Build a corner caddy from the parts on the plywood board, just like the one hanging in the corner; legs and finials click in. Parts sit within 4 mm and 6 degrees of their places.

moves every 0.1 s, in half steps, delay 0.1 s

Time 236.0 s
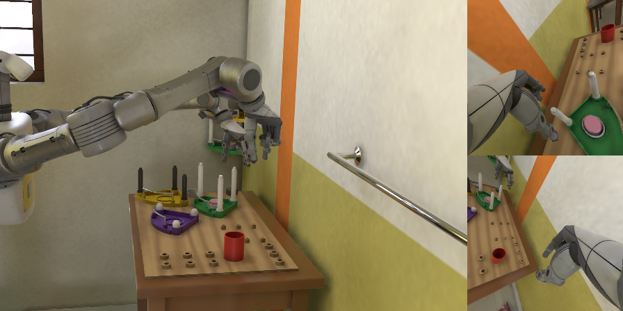C513 R515588611500600500563500578017t515527634i517575635m507547580r489543571e424563558 L503628766500600495417503556091t509505634i522391636m505404636r489457571e396588795

Lm501489499
hold
L496492500500498500500t501494501i501500500m500505500
L494478503500494500500t501491501i500504500m500511500
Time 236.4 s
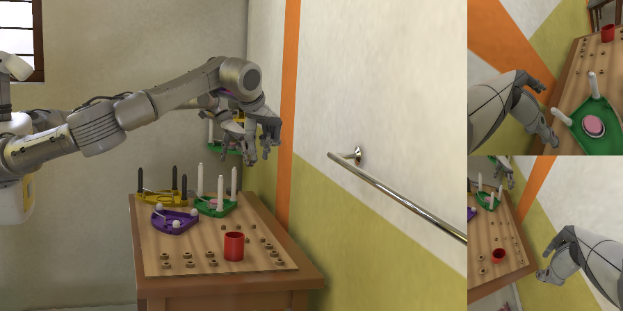C513 R515588611500600500563500578017t515527634i517575635m507547580r489543571e424563558 L503628766500600495417503556104t509510633i525391636m507388636r489457571e396588795

L479466510498486500500t502489501i500507500m500511500
L454462522496472502500t502490500i500506499m500510500
L427474539494458505500t502490500m500510500
L410492547490446505500t502491500i500504499m500510500
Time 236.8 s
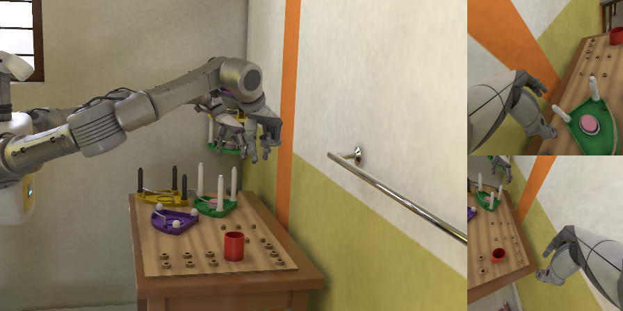C513 R515588611500600500563500578017t515527634i517575635m507547580r489543571e424563558 L497622769500600493410502543078t511496634i525400636m506403636r489457571e391585800

L404510549488438503500t502490500i500507500m500510500
L410516545488436503500t502490500i500509500m500505500
L415520540488434503500t500497500i500510500m500505500
L419520538488434501500t500498500i500510500m500504500e420490530
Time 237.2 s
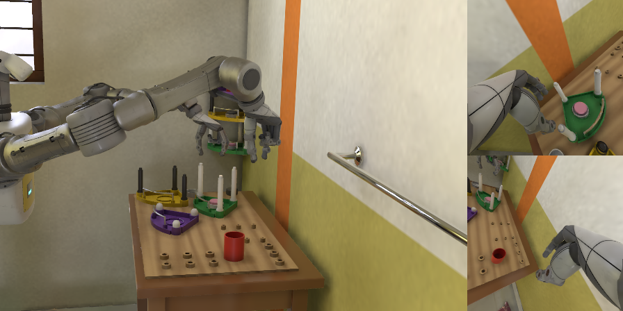C513 R515588611500600500563500578017t515527634i517575635m507547580r489543571e424563558 L478623778502599486400502500057t513484634i525408636m506413636r489457571e369582813

L419524538488434499500t500498500i500504500
L419526538488436497500i500504500
L421532538488436497500t500494499i500504499m500504499
L425542537490434497500t500499500i500502500m501500500
